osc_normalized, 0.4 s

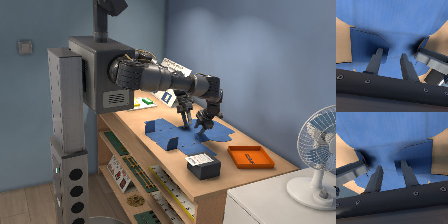R 623 -38 846, 0 50 -87, 0 -87 -50, 40. L 622 64 846, -1 -50 -87, 0 -87 50, 40. Base. Camera -500 -1391 1629, 52 77 -36, 84 -54 6

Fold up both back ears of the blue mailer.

[-0.170, -0.294, 0.340, -0.080, -0.003, -0.002, 0.27, -0.174, 0.293, 0.342, 0.083, 0.002, 0.003, 0.28, 0.000, 0.000, 0.000]
